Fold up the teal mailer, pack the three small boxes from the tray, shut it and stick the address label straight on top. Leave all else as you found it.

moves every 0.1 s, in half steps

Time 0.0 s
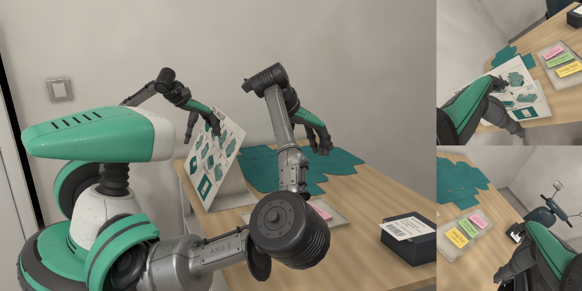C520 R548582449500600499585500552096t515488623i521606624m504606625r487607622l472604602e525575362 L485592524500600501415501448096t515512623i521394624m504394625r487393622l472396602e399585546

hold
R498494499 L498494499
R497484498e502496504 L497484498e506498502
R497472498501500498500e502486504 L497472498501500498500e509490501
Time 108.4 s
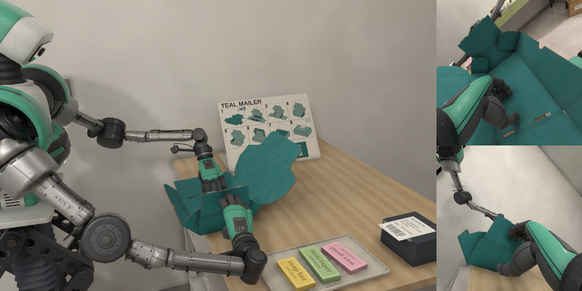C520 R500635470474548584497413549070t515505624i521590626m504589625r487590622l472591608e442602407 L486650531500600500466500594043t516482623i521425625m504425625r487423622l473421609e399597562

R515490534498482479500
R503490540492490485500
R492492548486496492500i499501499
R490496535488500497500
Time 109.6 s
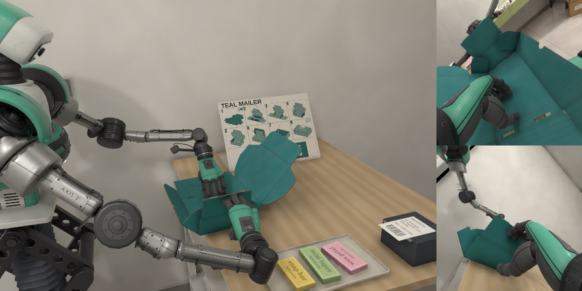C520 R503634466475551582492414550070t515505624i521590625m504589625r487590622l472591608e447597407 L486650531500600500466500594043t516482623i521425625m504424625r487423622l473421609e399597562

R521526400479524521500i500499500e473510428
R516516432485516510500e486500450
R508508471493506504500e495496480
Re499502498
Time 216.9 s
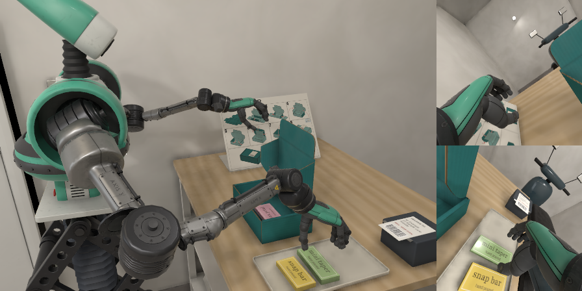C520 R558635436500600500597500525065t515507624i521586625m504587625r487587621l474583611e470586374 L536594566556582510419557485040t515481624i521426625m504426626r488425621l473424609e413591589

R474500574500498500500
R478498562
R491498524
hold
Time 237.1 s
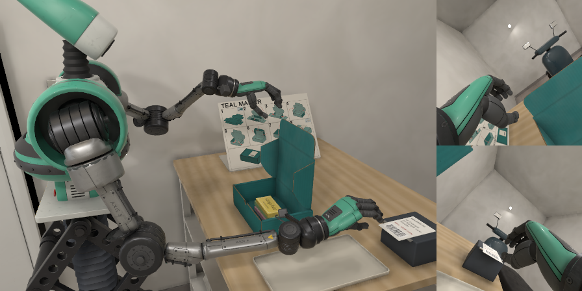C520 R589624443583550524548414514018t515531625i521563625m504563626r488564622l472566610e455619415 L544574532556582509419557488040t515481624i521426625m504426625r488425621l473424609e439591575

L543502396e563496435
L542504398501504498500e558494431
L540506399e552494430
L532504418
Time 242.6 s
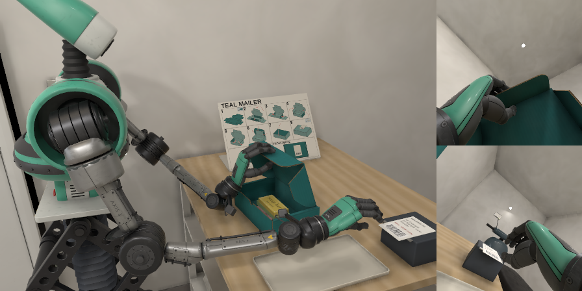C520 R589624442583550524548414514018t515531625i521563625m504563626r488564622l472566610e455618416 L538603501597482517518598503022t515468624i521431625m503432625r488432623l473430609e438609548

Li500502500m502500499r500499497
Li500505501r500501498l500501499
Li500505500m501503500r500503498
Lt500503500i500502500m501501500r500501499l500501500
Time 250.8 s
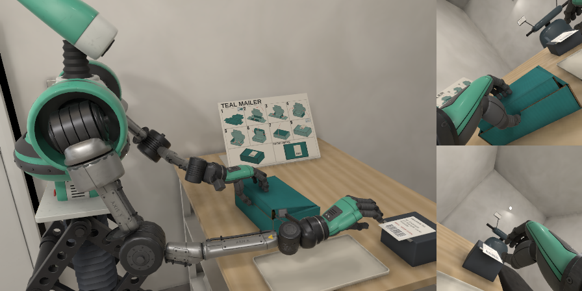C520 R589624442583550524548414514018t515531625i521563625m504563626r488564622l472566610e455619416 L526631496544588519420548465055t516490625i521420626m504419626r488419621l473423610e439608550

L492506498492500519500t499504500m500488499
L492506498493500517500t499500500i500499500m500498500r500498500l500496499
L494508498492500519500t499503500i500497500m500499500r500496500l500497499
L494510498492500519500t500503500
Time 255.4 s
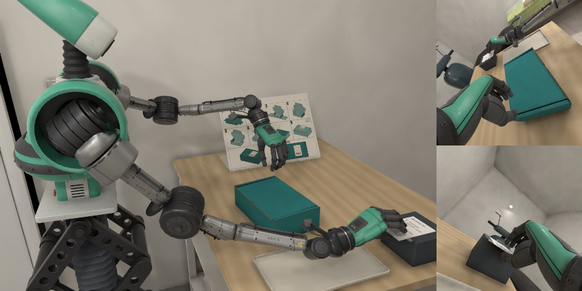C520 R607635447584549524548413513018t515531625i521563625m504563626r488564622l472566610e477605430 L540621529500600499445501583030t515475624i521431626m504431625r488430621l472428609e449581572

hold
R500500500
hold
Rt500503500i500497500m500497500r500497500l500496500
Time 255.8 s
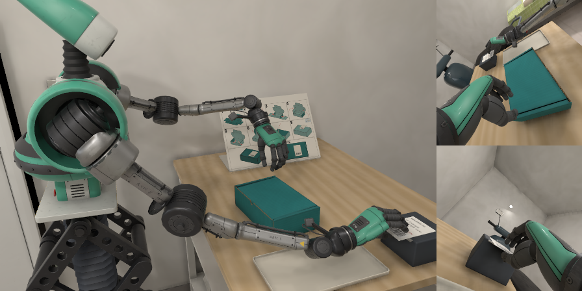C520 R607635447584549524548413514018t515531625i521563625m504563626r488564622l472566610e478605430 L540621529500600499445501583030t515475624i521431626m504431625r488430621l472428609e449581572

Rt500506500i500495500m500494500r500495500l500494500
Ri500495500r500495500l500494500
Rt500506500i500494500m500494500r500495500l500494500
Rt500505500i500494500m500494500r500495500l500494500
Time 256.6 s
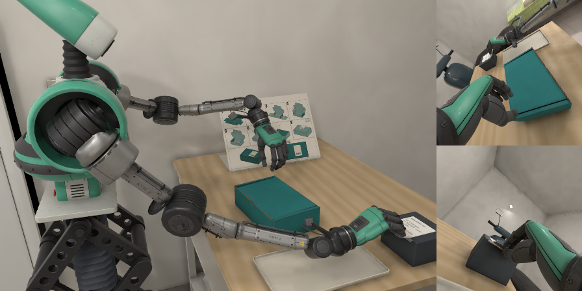C520 R607634447584549524548413514000t515540625i521553626m504554626r487552622l472552609e478605430 L540621529500600499445501583030t515475624i521431626m504431625r488430621l472428609e449581572

Rt501512495i500494497m500496498r500497499
Rr501496498
Rt501512496
Rr501497499l500499500e500500485
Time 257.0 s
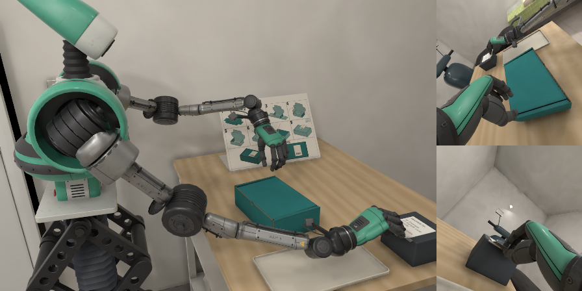C520 R607634448584549524548413514000t515540624i521552625m504553625r487551622l472550610e478605430 L540621529500600499445501583030t515475624i521431626m504431625r488430621l472428609e449581572

Re499502475
Re500502471
Re500502473
Re502500473
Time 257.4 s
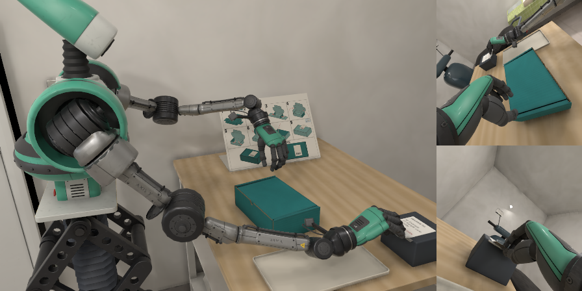C520 R607635447584550524548413514000t515540624i521552625m504553625r488551622l472549610e478605425 L540621529500600499445501583030t515475624i521431626m504431625r488430621l472428609e449581572

Re502500473
R500498500e503498474
Re503496476
Re505494476
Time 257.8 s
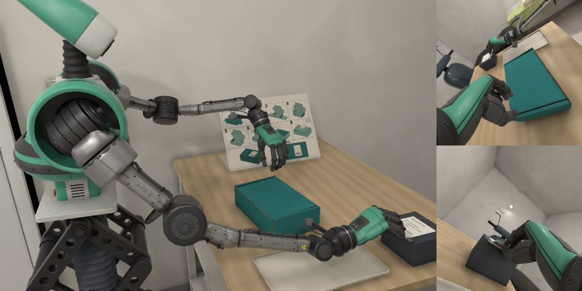C520 R607635447584550524548413514000t515540624i521552625m504553625r488551622l472549610e479604420 L540621529500600499445501583030t515475624i521431626m504431625r488430621l472428609e449581572

Rm500497499r500496498
Re506492479
Re510488474
hold
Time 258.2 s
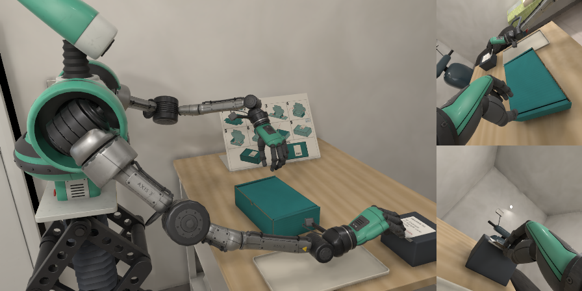C520 R607635448584550524548413514000t515540624i521552625m503553625r487551622l472549610e480603415 L540621529500600499445501583030t515475624i521431626m504431625r488430621l472428609e449581572

Re510488480
Re511484476
Re513482479
R500498500e511482482
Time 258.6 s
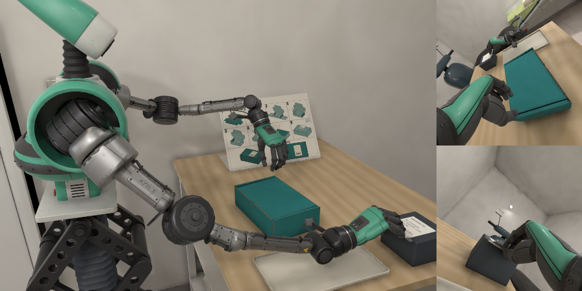C520 R607635447584550524548413514000t515540624i521552625m503552625r487551622l472549610e482600411 L540621529500600499445501583030t515475624i521431626m504431625r488430621l472428609e449581572

Re513482483
R498490499503500497500
R496478499504500493500
R494464498503500488500
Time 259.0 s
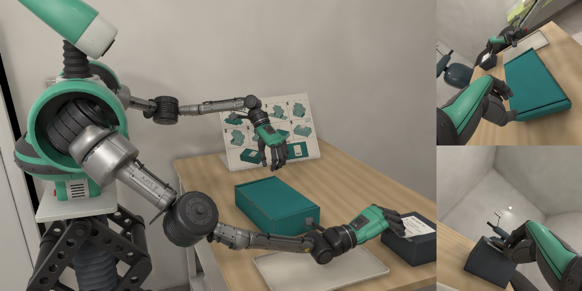C520 R607633447585547524546412513000t515541624i522552625m503552625r487549621l472549610e483598408 L540621529500600499445501583030t515475624i521431626m504431625r488430621l472428609e449581572

R494452498504500485500
R490438499505498483500
R487426496506498481500
R487444494504500487500
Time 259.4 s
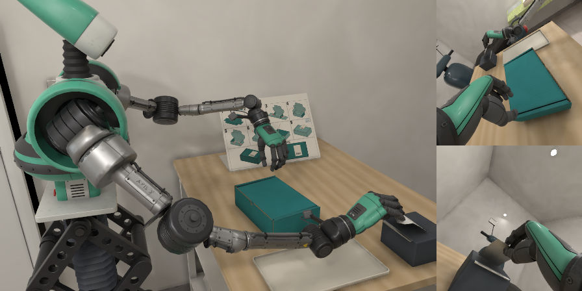C520 R605620447589536526535407510000t515542624i522553625m503553625r488547621l472549610e480599403 L540621529500600499445501583030t515475624i521431626m504431625r488430621l472428609e449581572

R492474500
R467488520501498498500e475514478
R430482540501496498500e446532463
R402478550501496496500e427544464
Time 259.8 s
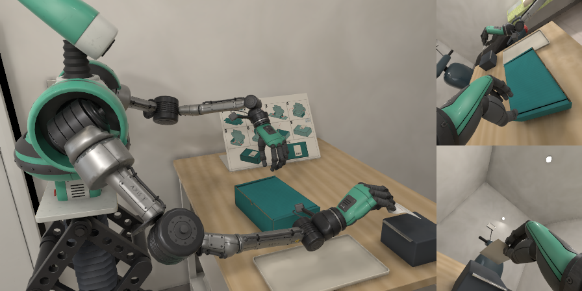C520 R598616450590534527532406509000t515542624i522553625m503553625r488547621l472549610e474602398 L540621529499600499445501583030t515475624i521431626m504431625r488430621l472428609e449581572

R397474553501496496500
R399480560501496496500
R404488566501496496500
R407498569501494496500
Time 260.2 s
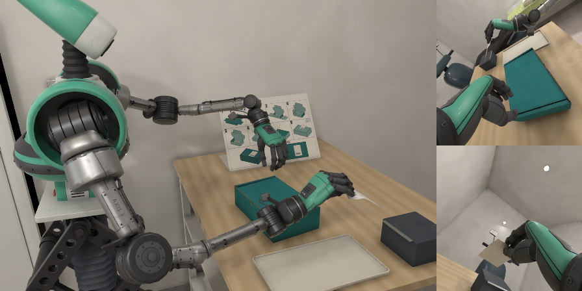C520 R577611462590532530530405510000t515542624i522553625m503553625r488547621l472549610e459612396 L540621529500600499445501583030t515475624i521431626m504431625r488430621l472428609e449581572

R408502571501494496500
R409506576
R411508576501496496500e454522522
R411510576501494496500e461518520
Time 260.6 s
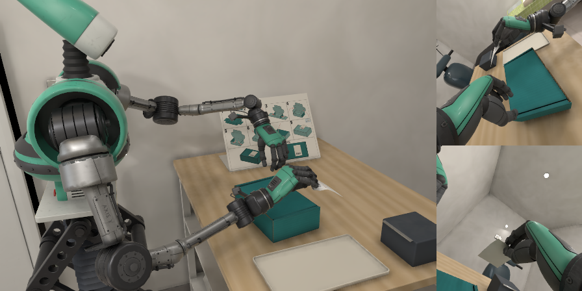C520 R558612477590529532528404510000t515542624i522553625m503553625r488547621l472549610e447618400 L540621529500600499445501583030t515475624i521431626m504431625r488430621l472428609e449581572

R413512577e462516522
R413514577501496498500
R415510575501496496500
R441506552
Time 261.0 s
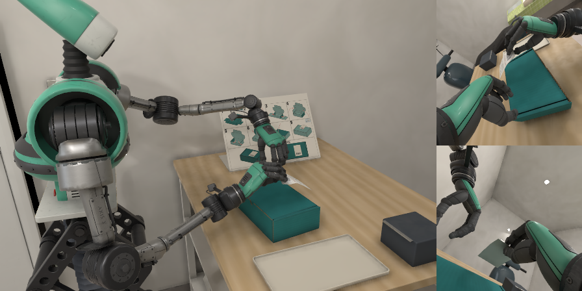C520 R542614491590528535526404510000t515542624i522553625m503553625r488547621l472549610e439621406 L540621529500600499445501583030t515475624i521431626m504431625r488430621l472428609e449581572

R475502522
R497500503500498500500
L501500498
R502502499
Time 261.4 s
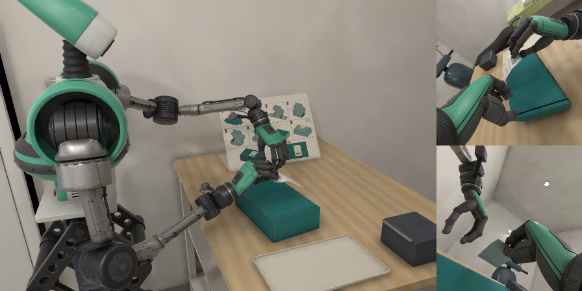C520 R537614496589527536525404510000t515542624i522553625m503553625r488547621l472549610e438621407 L540621529500600499445501583030t515475624i521431626m504431625r488430621l472428609e449581572

R502514501500498500500i499493498m501497499
R502530501499498502500 L501500498
R502536501499498504500 L509502476
R501534498 L521506448
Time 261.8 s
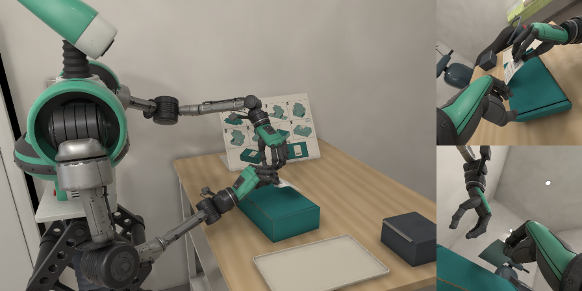C520 R537619496589528537526404511000t515542624i521552626m504553626r488547621l472549610e439621406 L540622528500600499445501583030t515475624i521431626m504431625r488430621l472428609e450581571

R495530496498500508500 L530508427
R491528495495500511500 L530508425
R489526495494500515500 L528508425
R489522495493500517500 L527514429
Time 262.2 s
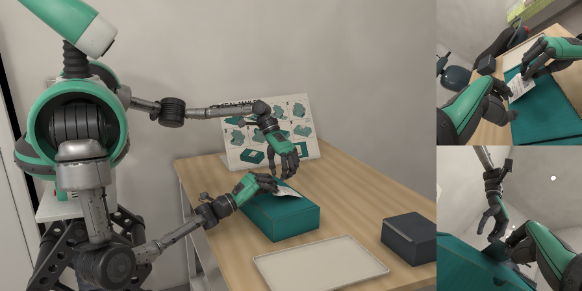C520 R536626495586535536533406514000t515542624i521552626m504553626r488547621l472549610e436621406 L547624513499600499445500583030t515475624i521431626m504431625r488430621l472428609e457580560

R490516497 L525528435
R494506498498500506500 L522544446
L514542467
R500498500500500500500 L504530487
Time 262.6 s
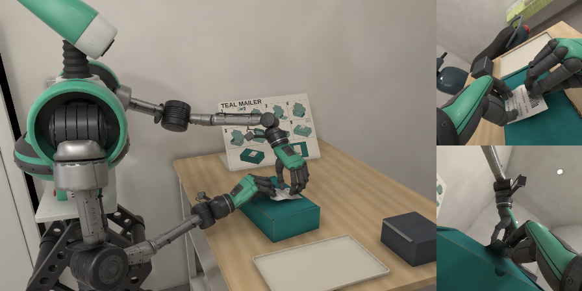C520 R534628495584541535538409516000t515542624i521552626m504553626r488547621l472549610e433622407 L551630502499600499445500583030t515475624i521431626m504431625r488430621l472428609e462581549

L500520500
L498518501
L498520501502500501500
hold
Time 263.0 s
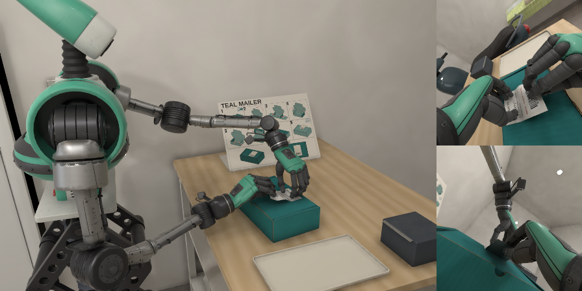C520 R534628495584541535538409516000t515541624i521552626m504553626r488547621l472549610e433622407 L552632501500600499445501583030t515476624i521431626m504431625r488430621l472428609e462581548

hold
Lm500499501
Rt502509497i499494498 Li500499500m500498501
Rt501504499i500498499m500499499
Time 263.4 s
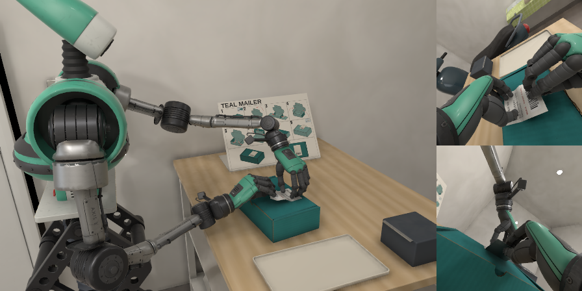C520 R534628495584541535537409516000t515541624i521552626m504553626r488547621l472549610e433622407 L552632501500600500445500583030t515476624i521431625m504432625r488430621l472428609e462581548

Rt500499500i500501500m500501500
Rt500499500r500501500l500501500 Lt499499500
Rt500498500i500502500m500502500r500503500l500503500 Li500499500
Rt500498500i500503500m500503500r500504500l500504500
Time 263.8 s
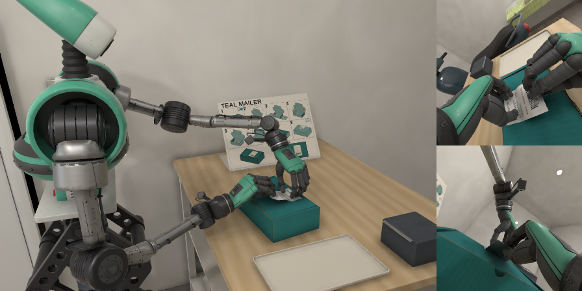C520 R534628495584541535537409516000t515539625i521554626m504554626r488548620l472550609e433622407 L552632501500600500445500583030t515476624i521431625m504431625r488430621l472428609e462581548

Rt500496500i500505500m500505500r500506500l500505500 Lm500497502
Rt500492499i500508500m500508500r500511500l500512500 Lt499499501i500499500
Rt500491499m500506500r500511501
Rt500493499l500506500 Li500501500
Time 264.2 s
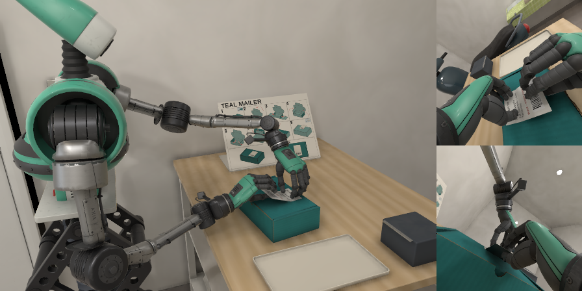C520 R534628495584541535537409516016t515531624i521561625m504562626r488559621l472561609e433622407 L552632501500600500445500583030t515476625i521430625m504431625r488430621l472428609e462581548

Rl500504500 Li500501500
hold
Lm500497501
Rt500501500 Lt499499500
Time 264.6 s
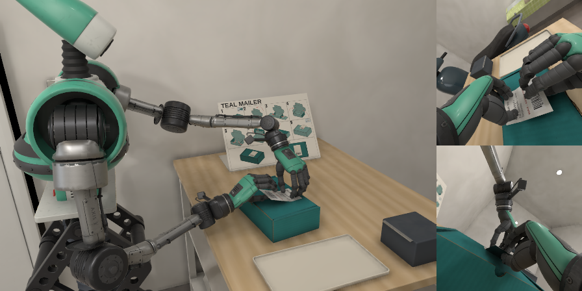C520 R534628495584540535537409516021t515527624i521563626m504563626r488562621l472565609e433622407 L551632501500600500445500583030t515475625i521431625m504431625r488430621l472428609e462581548

Rt500502500
Rt500503500 Lm500496501
Lt499500499
Rt501503501
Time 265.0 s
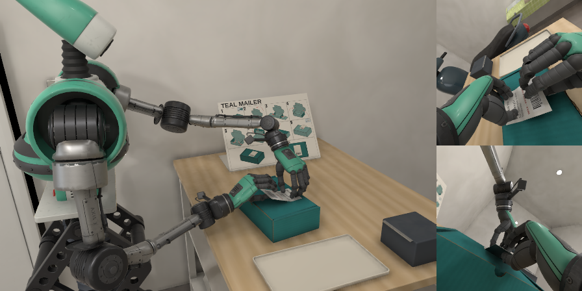C520 R534628495584540535537409516018t515529624i521563626m504563626r488562621l472565609e433622407 L551632501500600500445500583030t515475624i521431625m504431625r488430621l472428609e462581548

Lm500497502
R504502501
R506504500t500501500
Li500499500m500496502
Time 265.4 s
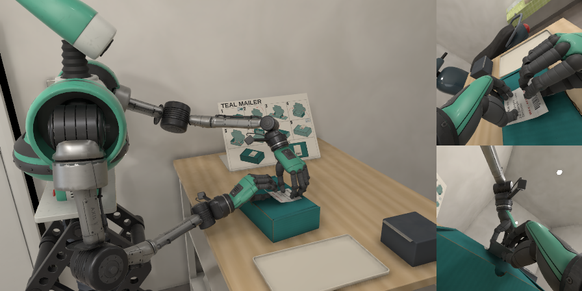C520 R534628495584541535537409516017t515531625i521563626m504563626r488562621l472565609e433622407 L551632501500600500445501583030t515476624i521431625m504431625r488430621l472428609e462581548

hold
hold
R497498497 Lt499499501
R487496494t499500499e491498487 Lt500497500i500502500m500499501
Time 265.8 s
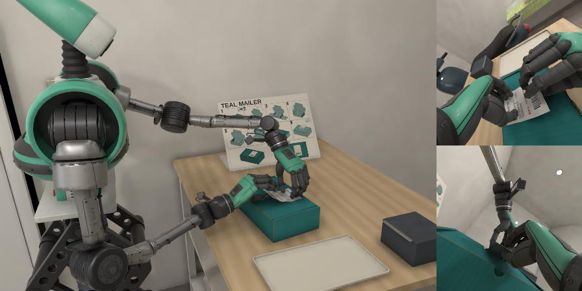C520 R534628494584541535537409516017t516531625i521563626m504563626r488562621l472565609e433622407 L551632501500600500445501583030t515476624i521430625m504431625r488430621l472428609e462581548

R478494489e485496481 Lt501493499i500504499m500501500
R468494487 Lt501493499m500502500
R459496482 Lt500494499m500501500
R452500480 Lt500496499i500500501
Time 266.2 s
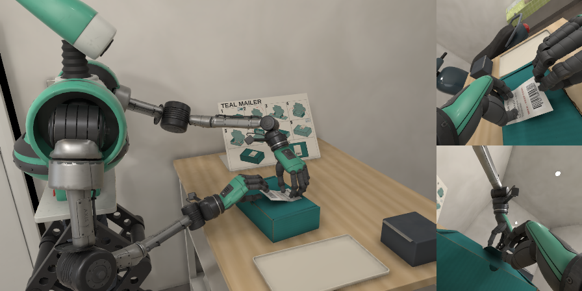C520 R526626491584541535538409516016t515532624i521563626m504563626r488562621l472565609e428621402 L551632501500600500445500583027t515474624i521434624m504431625r488430621l472428609e462581548

R449502477499500502500t500500501 Lt500497500i500499501
R449502477499500504500 Lt500499500
R467502484 Li500498500m500500501
hold
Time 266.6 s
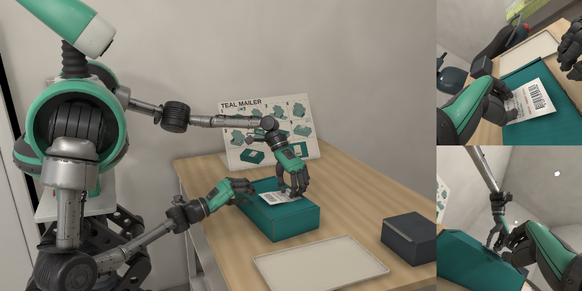C520 R517627487584542535539409516016t515531625i521563626m504563626r488562621l472565609e420618396 L551632501500600500445500583027t515474624i521433625m504431625r488430621l472428609e462581548

Lt500500501
Li500499500
R499506502499498502500t500501500i500499500m500499500l500499500
R492534506492486512500
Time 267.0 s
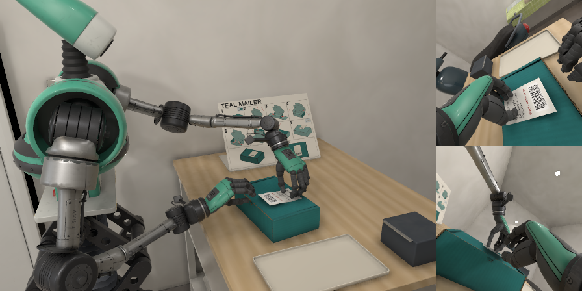C520 R517628487583543536540410517015t515532625i521562626m504562626r488562621l472564609e420618396 L551632501500600500445500583028t515474625i521432625m504432625r488430621l472428609e462581548

R486564513486476525500e502492480
R497574518482470532500e502496492 L499518502m500499500
R508566521482470532500e498506514 L498516501
R510536515490480520500e495506517 L490516499
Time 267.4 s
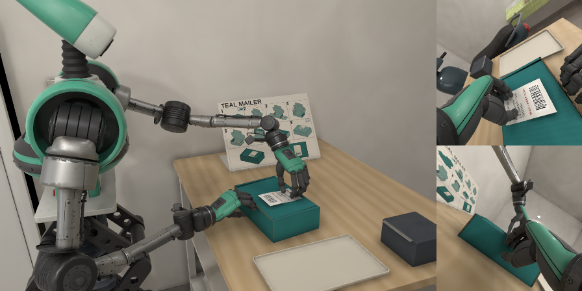C520 R515642492563563544552423537014t515532625i521562626m504561626r488562621l472564609e421617395 L551632501500600500445500583028t515474625i521432625m504431625r488430621l472428609e462581548

L478516496
R502502501r500501501 L467516490t501501500
L459516484e475522534
L453516482
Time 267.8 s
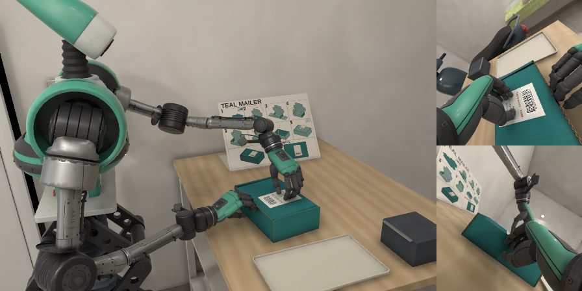C520 R515642492562564545552423537014t515532625i521562626m504561626r488561621l472564609e420618396 L546633499500600500445500583026t510472624i521432625m504431625r488430621l472428609e459584553

L453514482i500499500
L453512482
L455512483
L458512486
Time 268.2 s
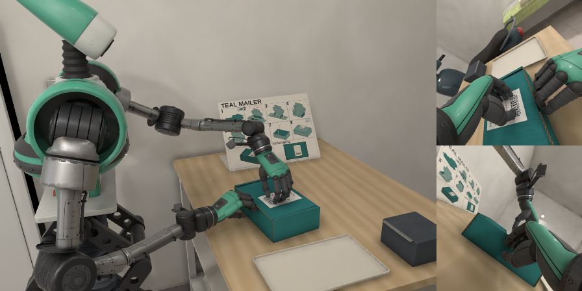C520 R515643492562564545552423537014t515532625i521562626m504561626r488561621l472564609e420618396 L536633495501600500445500583027t512473624i521431625m504431625r488430621l472428609e455587558

L464512487
Rr499502501 L475512493
L487512496
hold
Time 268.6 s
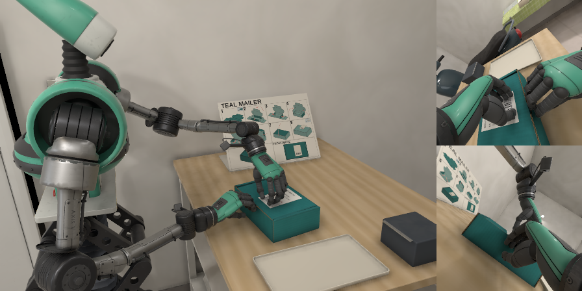C520 R515643492562564545552423537014t515532625i521562626m504561626r487561622l472564609e420618396 L533633493500600500445500583027t512473624i521431625m504431625r488430621l472428609e453589560

hold
hold
R502506507499506502500 L497474510487480509500
R499508512499514502500 L499436518474460517500t503504501i500499501m500498501r500498500l500498500
R496510515500518500500 L505412533467452520500t501504500i500497500m500497500r500497500l500497500
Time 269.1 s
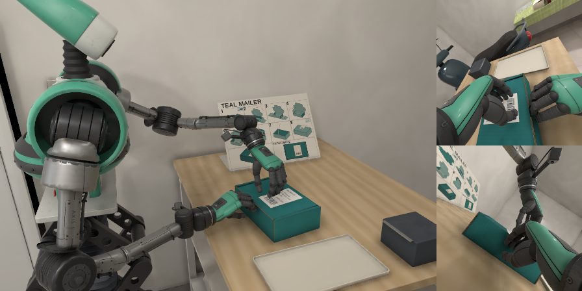C520 R515644493564565541555424534014t515532625i521562626m504561626r487563622l472564609e418619399 L532625495494599488431505572031t514476624i521430626m504430625r488429621l472427609e451589563

R496506515500516500500r501501500 L506416543467452521500t501504500m500497500
R506504514500510500500r501499499 L507428560467452521500e473490544
R519502512 L510440574469452520500
R532500511500502500500 L512452587469452520500
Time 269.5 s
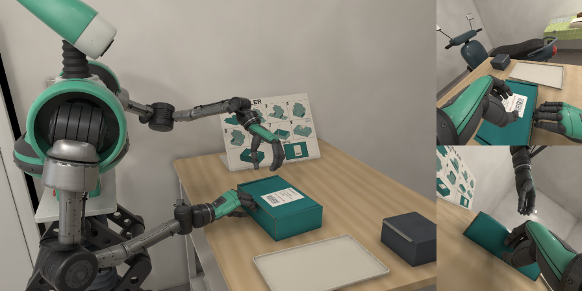C520 R517644496567564537556423531014t515532625i521562626m504561625r488562621l472564609e417620405 L534610507490592462410507542036t515479624i521428625m504428625r488427621l472425609e445587572

R536500511500502500500 L513462591469452520500
R538500513500502500500 L510468593469452522500
R538500513500502500500m500501500e537508515 L509468590467452520500
R542500514500502500500e549506510 L509468590469452520500
